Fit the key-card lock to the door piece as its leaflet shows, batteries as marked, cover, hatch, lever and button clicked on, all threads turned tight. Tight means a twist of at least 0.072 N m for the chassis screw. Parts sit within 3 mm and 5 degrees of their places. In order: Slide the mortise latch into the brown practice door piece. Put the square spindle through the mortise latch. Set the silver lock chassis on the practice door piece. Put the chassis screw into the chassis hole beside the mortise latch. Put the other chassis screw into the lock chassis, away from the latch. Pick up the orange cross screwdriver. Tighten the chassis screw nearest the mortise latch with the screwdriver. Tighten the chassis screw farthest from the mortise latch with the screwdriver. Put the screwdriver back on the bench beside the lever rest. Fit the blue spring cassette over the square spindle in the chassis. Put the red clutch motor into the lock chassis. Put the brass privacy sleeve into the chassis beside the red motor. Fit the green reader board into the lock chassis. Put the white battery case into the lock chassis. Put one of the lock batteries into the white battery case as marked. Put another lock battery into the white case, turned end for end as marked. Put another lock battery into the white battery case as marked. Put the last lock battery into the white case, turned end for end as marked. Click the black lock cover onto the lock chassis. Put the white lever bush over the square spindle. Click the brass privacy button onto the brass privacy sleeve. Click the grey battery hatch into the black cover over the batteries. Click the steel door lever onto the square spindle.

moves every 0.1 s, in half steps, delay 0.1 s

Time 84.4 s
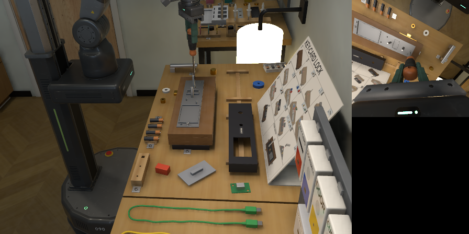C534 R503623549500600500453500588031e432510576

R498498500502386500500
R498498500502386500500
R500500500500384500500
R500500502500384500500
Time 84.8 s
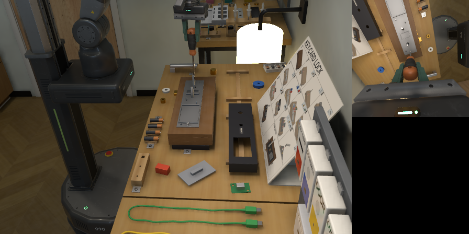C534 R503622548500600500403500524031e432510576

R498500502500386500500
R498498500500386500500
R498498500500384500500
R498500502500384500500
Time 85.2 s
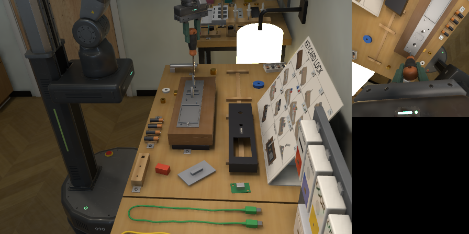C534 R503623549500600500412500452031e432510576

R498500502500386500500
R498498500500386500500
R498498500500386500500
R498500500500386500500
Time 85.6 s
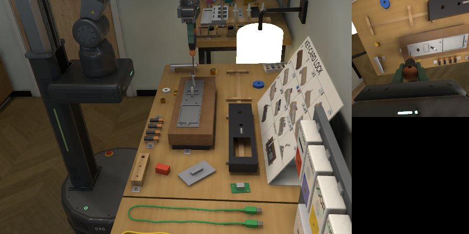C534 R503623549500600500488500401031e432510576

R498500500500384500500
R498500500500384500500
R498498500500386500500
R498498500500386500500
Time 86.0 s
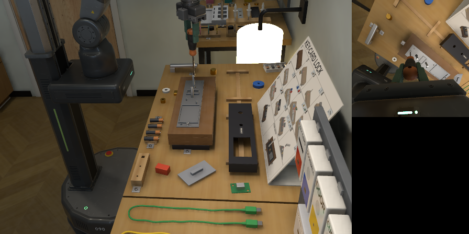C534 R503623549500600500558500419031e432510576

R498500500500384500500
R498502500500392500500
R498508500500432500500
R498512500500482498500
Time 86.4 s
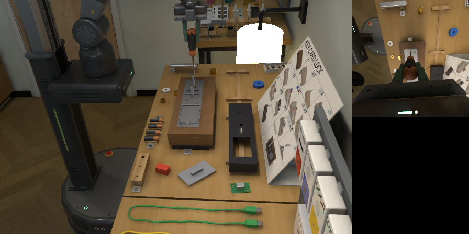C534 R503623549500600500600500498031e433510576

R498510500500542498500
R498504500500590500500
R500504500500614500500
R500504500500618502500
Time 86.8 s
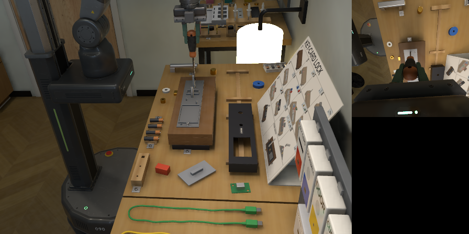C534 R502625549501600500597499477031e433510576

R500504500500618500500
R500504500500618500500
R500504500500618500500
R500504500500618500500
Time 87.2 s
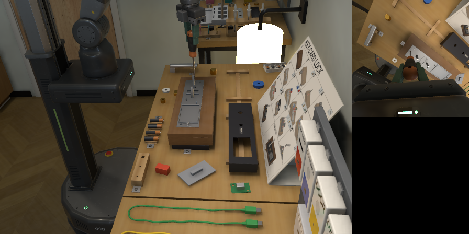C534 R503625549500600500547500412031e433511576

R498504500500618500500
R498504500500618500500
R500504498500620500500
R500504498500620500500
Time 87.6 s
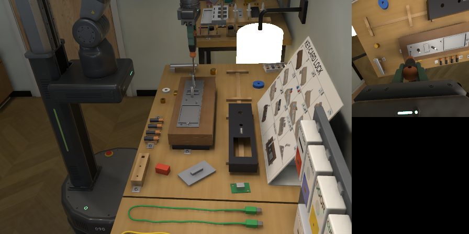C534 R503625549500600500464500407031e434511576

R498504498500618500500
R498504500498618500500
R498504500498618500500
R498504498500618500500
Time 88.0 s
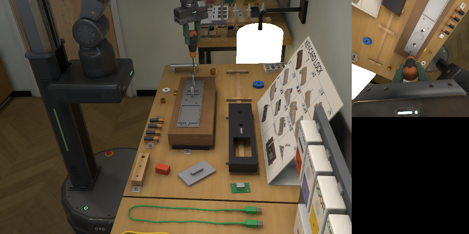C534 R503625549500600500406500466031e434511576

R498504498500618500500
R498504498500618500500
R498504500498618500500
R498504500498620500500
